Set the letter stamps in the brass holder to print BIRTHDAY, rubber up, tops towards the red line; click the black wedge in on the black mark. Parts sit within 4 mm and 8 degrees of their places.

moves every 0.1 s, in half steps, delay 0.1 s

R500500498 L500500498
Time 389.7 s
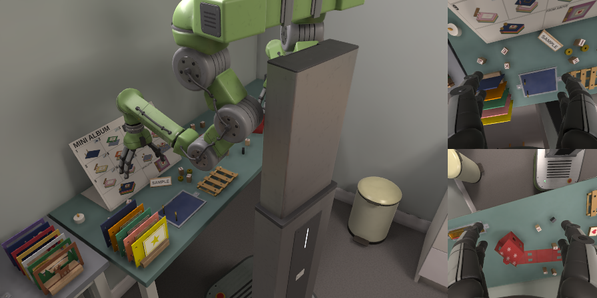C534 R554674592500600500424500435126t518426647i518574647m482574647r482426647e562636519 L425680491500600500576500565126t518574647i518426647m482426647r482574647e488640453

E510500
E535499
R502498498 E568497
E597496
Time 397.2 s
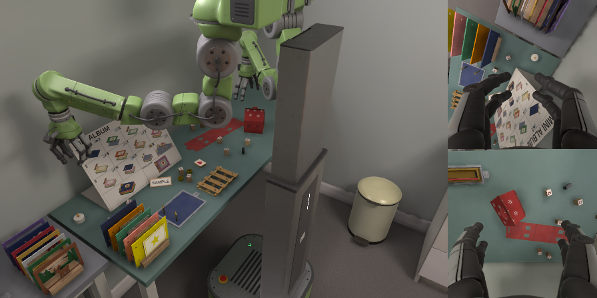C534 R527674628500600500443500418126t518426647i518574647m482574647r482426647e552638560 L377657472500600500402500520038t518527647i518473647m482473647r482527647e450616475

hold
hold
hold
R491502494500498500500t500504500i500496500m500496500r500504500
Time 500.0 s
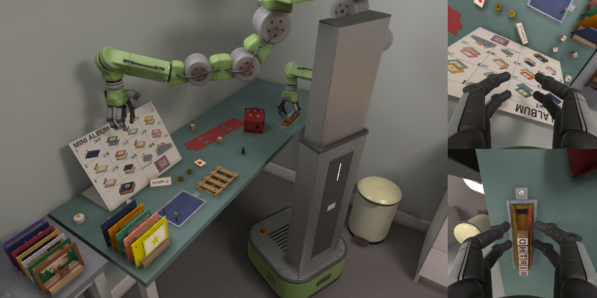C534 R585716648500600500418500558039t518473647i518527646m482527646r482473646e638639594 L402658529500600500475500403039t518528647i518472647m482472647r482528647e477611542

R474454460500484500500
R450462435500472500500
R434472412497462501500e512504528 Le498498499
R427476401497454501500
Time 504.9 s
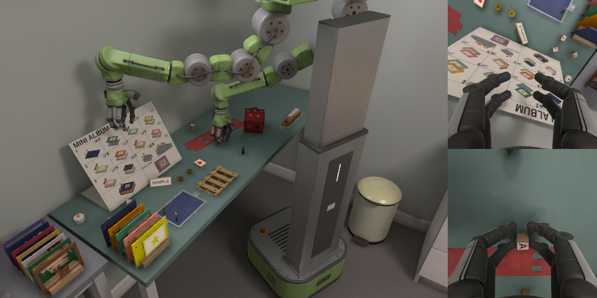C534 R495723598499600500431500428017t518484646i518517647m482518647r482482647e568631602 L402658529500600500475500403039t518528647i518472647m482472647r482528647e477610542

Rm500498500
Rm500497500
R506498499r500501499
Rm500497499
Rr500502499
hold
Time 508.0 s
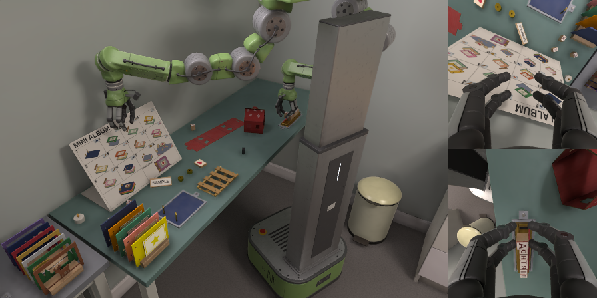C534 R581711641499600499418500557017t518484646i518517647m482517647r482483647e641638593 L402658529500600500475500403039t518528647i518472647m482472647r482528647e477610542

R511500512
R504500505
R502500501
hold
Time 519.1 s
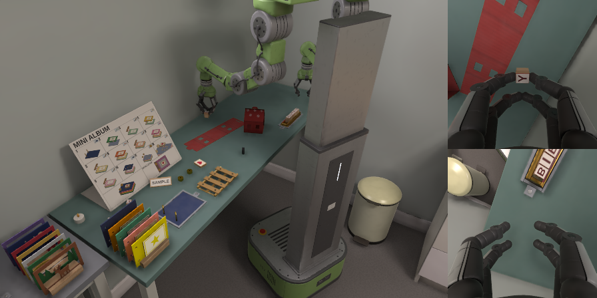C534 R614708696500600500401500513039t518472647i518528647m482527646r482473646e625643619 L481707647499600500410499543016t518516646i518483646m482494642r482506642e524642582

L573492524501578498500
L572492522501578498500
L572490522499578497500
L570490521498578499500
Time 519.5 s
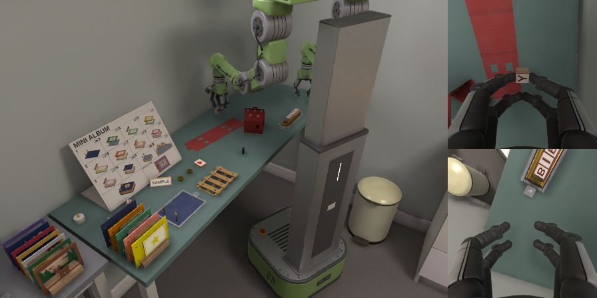C534 R614708696500600500401500513039t518472647i518528647m482527646r482473646e625643619 L499705653500600500455500589016t518516646i518483646m482494642r482506642e530641583

L569490520500578500500
L569490520501578498500
L569488520501578498500
L568490517501578498500
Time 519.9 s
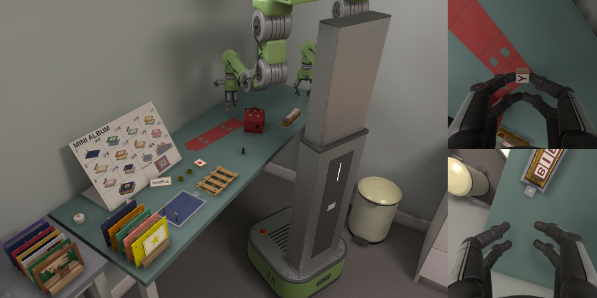C534 R614708696500600500401500513039t518472647i518528647m482527646r482473646e625643619 L512704657500600499505501600016t518516646i518483646m482494642r482506642e534640584

L568490517501578498500
L569492513500578500500
L571498505500578500500
L574502498499578497500
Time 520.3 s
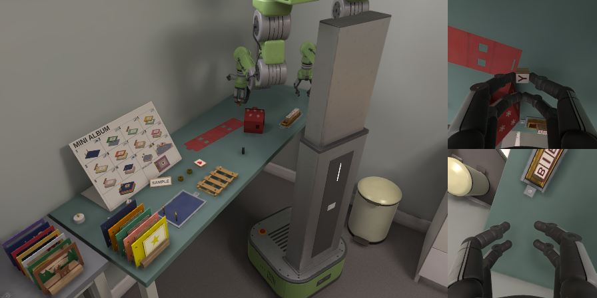C534 R614708696500600500401500513039t518472647i518528647m482527646r482473646e625643619 L527702661499600499559501581016t518516646i518483646m482494642r482506642e539638585

L574506490499578497500
L575510486501578498500e521494487
Re499502502 L575510483501576498500
L576512477501576498500
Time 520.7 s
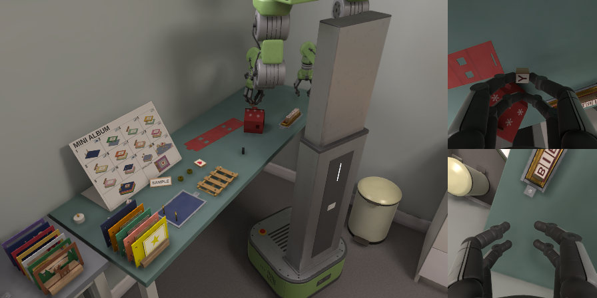C534 R614708696500600500401500513039t518472647i518528647m482527646r482473646e625643620 L543704660500600500594501534016t518516646i518483646m482494642r482506642e544637582

L580514472500574500500
L581514463500574500500
L580518453499572497500
L581516449499568497500
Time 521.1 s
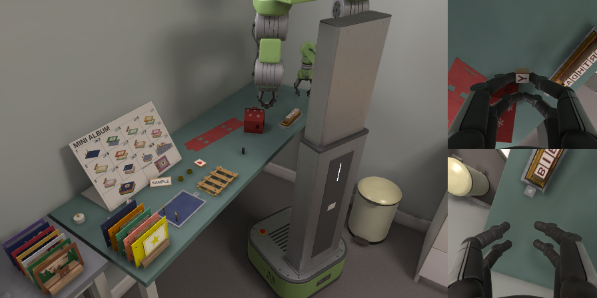C534 R614708696500600500401500513039t518472647i518528647m482527646r482473646e625644620 L563708652499600500596501472016t518516646i518483646m482494642r482506642e548639576

L579518448499562497500
L568516454501540498500
L552512463500518500500
L531508475498506499500
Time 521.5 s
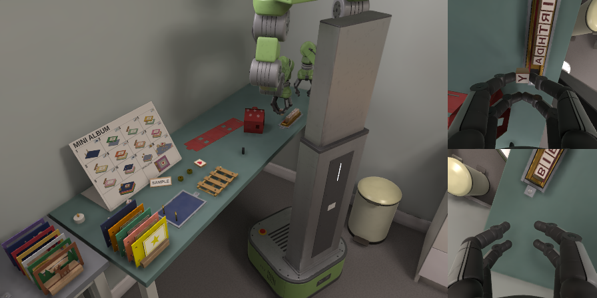C534 R614708696500600500401500513039t518472647i518528647m482527646r482473646e625644620 L576711643499600500583501444016t518516646i518483646m482494642r482506642e550640571

L515502489
L506500495
L501500496501500498500
hold
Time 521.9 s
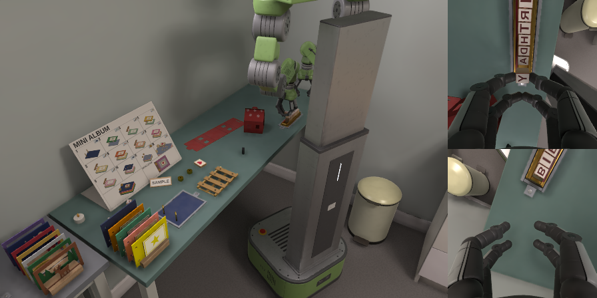C534 R614708696500600500401500513039t518472647i518528647m482527646r482473646e625644620 L580712641500600499582500443016t518516646i518483646m482494642r482506642e550640570

L499498497
hold
hold
hold
L499506497
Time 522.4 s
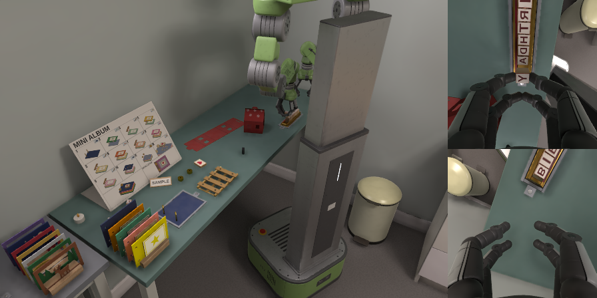C534 R614708696500600500401500513039t518472647i518528647m482527646r482473646e625644620 L580712641500600500582500443016t518516646i518483646m482494642r482506642e550640570

L499512497
L499518497
L501520498
L501522498500502500500
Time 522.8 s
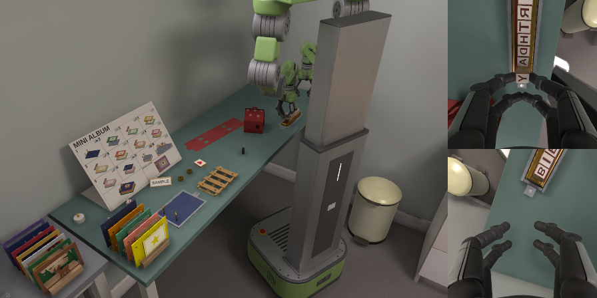C534 R614708696500600500401500513039t518472647i518528647m482527646r482473646e625644620 L580716641500600499582500443016t518516646i518483646m482494642r482506642e550641571

L501522498
L500520500
L498518499
L499512497
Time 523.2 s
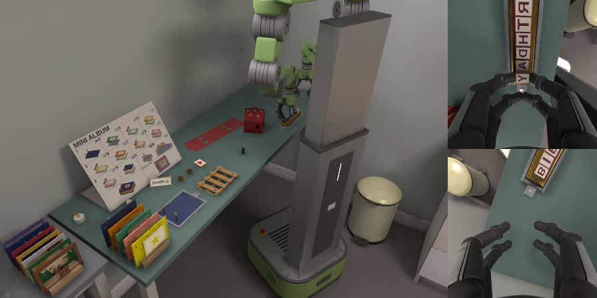C534 R614708696500600500401500513039t518472647i518528647m482527646r482473646e625644620 L580720641500600499582500442016t518516646i518483646m482494642r482506642e551642572

L499508497
L501506498
hold
L499502497
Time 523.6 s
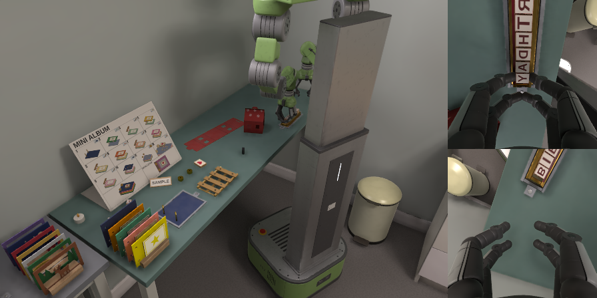C534 R614708696500600500401500513039t518472647i518528647m482527646r482473646e625644620 L580722641500600499582500442016t518516646i518483646m482494642r482506642e551643572

hold
hold
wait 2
L498500496
hold
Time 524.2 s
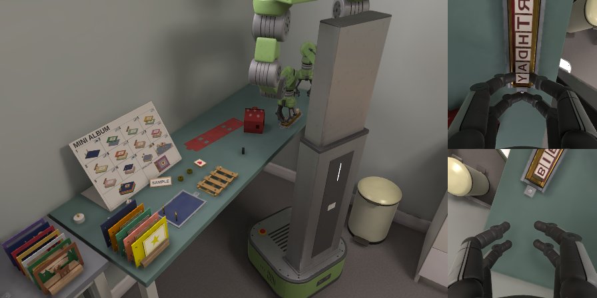C534 R614708696500600500401500513039t518472647i518528647m482527646r482473646e625644620 L580722641500600500582500442016t518516646i518483646m482494642r482506642e551643572

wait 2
Lt500493498i500510497m500504499r500496499
Lt500501500i500501500m500501500r500499500
Li500499500m500499500r500501500
L499502497t500501500i500499500m500498500r500501500
Lt500502500i500498500m500498500r500502500
Lt500503500i500497500m500497500r500503500
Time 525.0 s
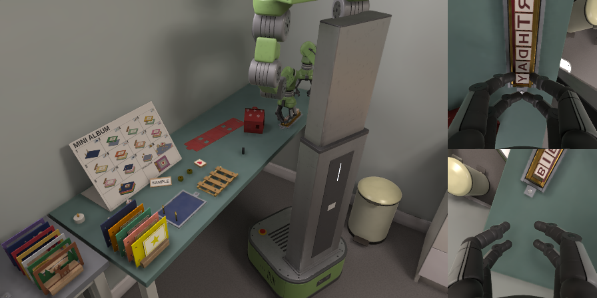C534 R614708696500600500401500513039t518472647i518528647m482527646r482473646e625644620 L580722641500600499582500442021t518518646i518481646m482492643r482508643e550643572

Lt500505500i500494500m500490502r500510502
Lt500503500i500496500m500488502r500511502
Lt500502500i500498500m500489503r500510503
Lr500507502
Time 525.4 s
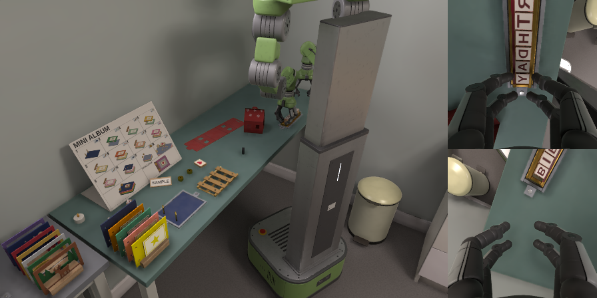C534 R614708696500600500401500513039t518472647i518528647m482527646r482473646e625644620 L580722641500600499582500442030t518522646i518477646m482481645r482518645e551643572

Lm500496501
hold
hold
L499492497t500505500i500496500m500495500r500506500
L499484497
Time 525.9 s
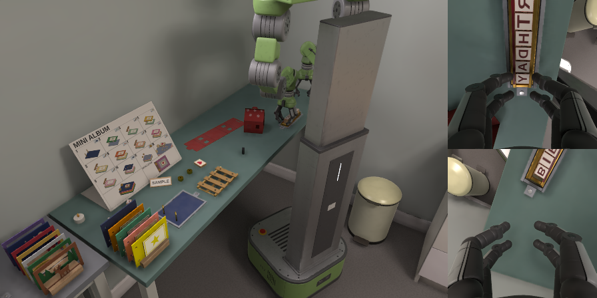C534 R614708696500600500401500513039t518472647i518528647m482527646r482473646e625644620 L580722641500600499582500442030t518523646i518477646m482477646r482522646e550643571

L499472497
L497460501t500501500
L483454508500494500500
L464454521500488500500e494480508
